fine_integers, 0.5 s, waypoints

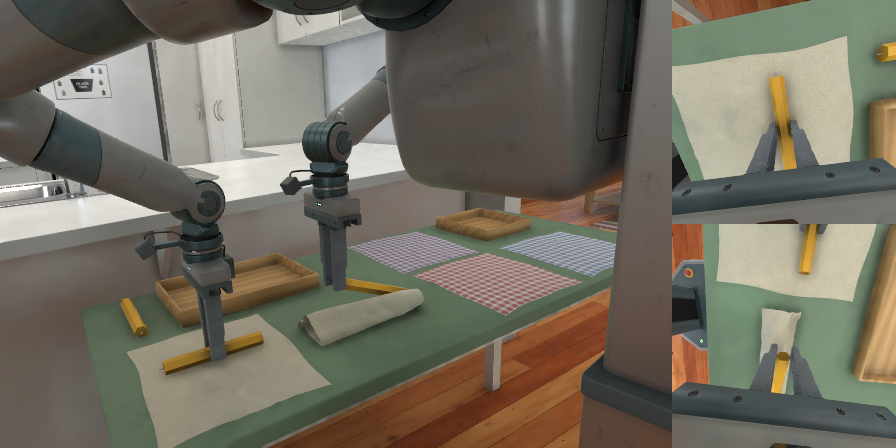R 456 -70 91, 0 0 -100, 99 -16 0, 24. L 513 156 18, 0 0 -100, 99 -15 0, 24. Base. Camera -175 437 413, 75 -61 -25, -64 -76 -5
45606,-6961,9103,-23897,-20331,-8,2359,51251,15570,1815,-23831,-20423,23,2365,0,0,0

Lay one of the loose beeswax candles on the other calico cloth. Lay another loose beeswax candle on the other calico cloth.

52082,-7862,6847,-23951,-20388,-47,1881,51250,15575,1808,-23841,-20427,32,1879,0,18,4
